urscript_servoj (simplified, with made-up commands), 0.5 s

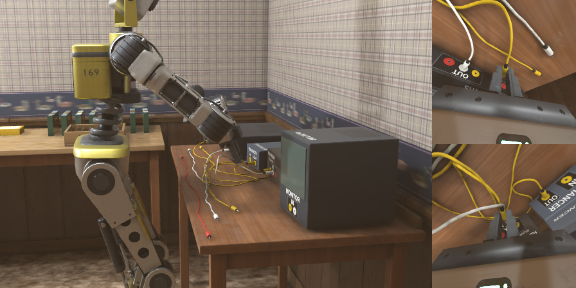R joints 49 14 -80 102 -151 87 -71, 409 24 73, 38 8 -92, 41 87 25, 11. L joints 24 81 -55 113 -133 61 -111, 371 428 67, 28 20 -94, -45 89 6, 10. Torso joints 426. Base. Camera 9 -1716 489, 18 96 -20, 98 -18 -1
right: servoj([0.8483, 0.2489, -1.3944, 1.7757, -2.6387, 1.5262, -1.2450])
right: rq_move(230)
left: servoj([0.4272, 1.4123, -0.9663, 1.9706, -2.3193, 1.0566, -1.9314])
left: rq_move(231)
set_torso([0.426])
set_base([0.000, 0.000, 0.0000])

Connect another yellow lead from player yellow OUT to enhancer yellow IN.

right: servoj([0.8998, -0.0348, -1.4662, 1.4075, -2.5541, 1.2584, -1.5714])
right: rq_move(255)
left: servoj([0.4453, 1.3249, -1.0110, 1.9065, -2.3546, 0.9623, -2.2851])
left: rq_move(255)
set_torso([0.425])
